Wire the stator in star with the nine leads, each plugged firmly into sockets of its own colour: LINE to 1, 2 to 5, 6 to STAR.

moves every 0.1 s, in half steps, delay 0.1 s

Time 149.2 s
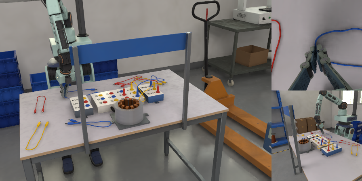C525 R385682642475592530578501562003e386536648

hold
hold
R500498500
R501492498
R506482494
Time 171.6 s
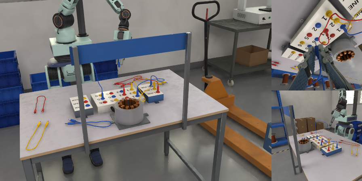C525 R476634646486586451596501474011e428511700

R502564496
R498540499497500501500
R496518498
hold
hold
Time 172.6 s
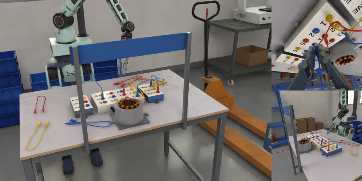C525 R477650644485582445597501474011e441521701

R490550490
R496544486
R504534484
R508524481
R509518484
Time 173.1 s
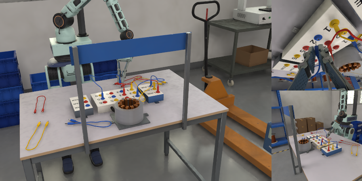C525 R476661641485582445597500474011e446529699

R505514491
R503510499e503508495
R502510501e505508496
R500510500e505508498
R500508500e503506499
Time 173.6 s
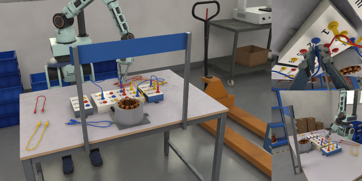C525 R477664639485582445597500474011e448531697

Re503504499
hold
hold
R500502500
R500496500
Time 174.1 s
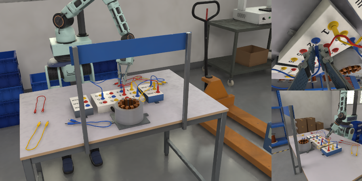C525 R477664639485582445597500474011e448531698

R503494499
R503494499
R503500499
R500506500
R500510500
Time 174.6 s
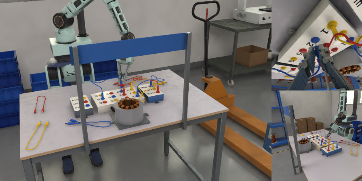C525 R478664639486583445597500475011e448531697

R500510500
hold
hold
hold
hold
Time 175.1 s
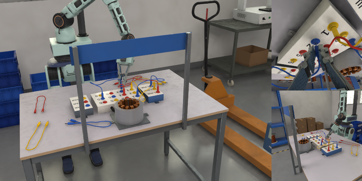C525 R477665639485582445597500474011e448532697

R499508502
R499516502
R499522502500500500500
R501526503
R501526503
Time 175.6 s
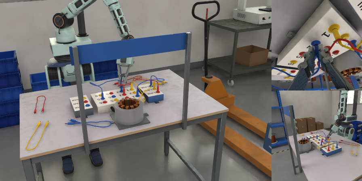C525 R477668639485581444597500474011e450534698

R501528503
R499520502
R499514502
R499504502
R500494500
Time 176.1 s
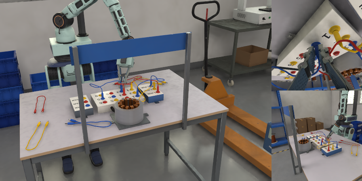C525 R477669639485581444597500475011e451534699

R500492500
hold
hold
R500496500
R500500500498500499510
R500500500498500499509
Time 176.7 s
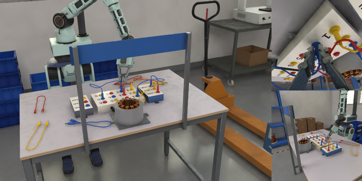C525 R477669639486582445597500475011e450534698

hold
hold
R499500502500500500504
R501494507
R503484511
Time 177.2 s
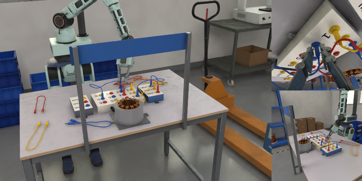C525 R477668639486582445597499475024e450533698

R507466522e483476502
R508450532
R510432540
R512422545502498501506
R509422543504494502500
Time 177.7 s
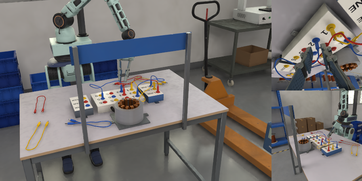C525 R480655647487582445597499475024e442522702

R503434540509486500500
R498456533517474498500
R496472528522464496500
R493486526525458500500
R491492525529456502500
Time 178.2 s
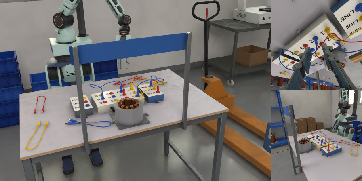C525 R480642656498588453600499494030e429511703

R492496523529456504500
R493498521527456505500
R495500522528454508500
R495498522527454510500
R495498522526454512500
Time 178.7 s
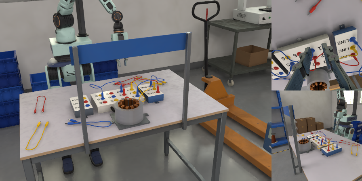C525 R478640663508597478593501536030e415507692

R497500523526454514500
R498500524525454516500
R498500524523454517500
R497502526519454519500e516540454
R497502526517454523500e525544461
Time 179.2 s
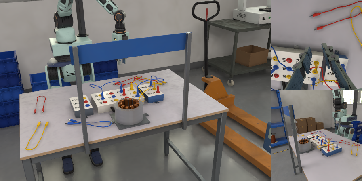C525 R476640670496600505566499575030e413516674

R497502526515454524500e537542474
R498502529513454523500
R498502529510456524500
R498502529508454527500
R498506529505454528500
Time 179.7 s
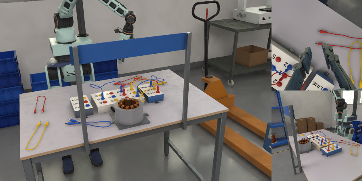C525 R476640678469595510528499596030e425527671

R497512530504456527500
R497526530502456526500
R497540530499454527500
R496550532496454528500
R496556532493456526500
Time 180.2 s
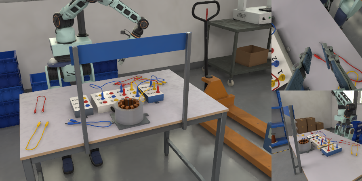C525 R475647686444583492485499599030e445542679

R495558531491456525500e567568549
R494560533488454526500e564572559
R494558533488456523500
R494556533487458520500
R494554524489464517500
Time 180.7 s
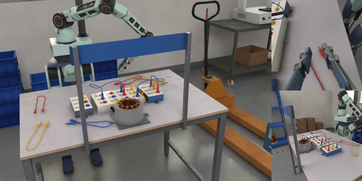C525 R474663695436565459446499584030e462561696

R495554518492474511500
R497542510495486504500
R498524504
R500512500500498500500
R500504500
